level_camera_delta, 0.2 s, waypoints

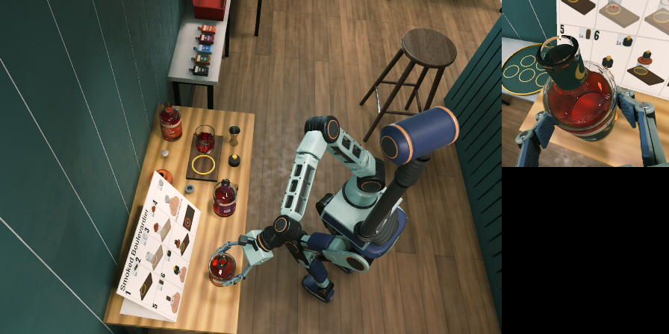R 6 1342 465, -68 70 -23, -41 -11 91, 88. Base. Camera 2330, 6 84 54, 100 -7 0

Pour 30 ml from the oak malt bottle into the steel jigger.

R525488550508503501490 B500500500
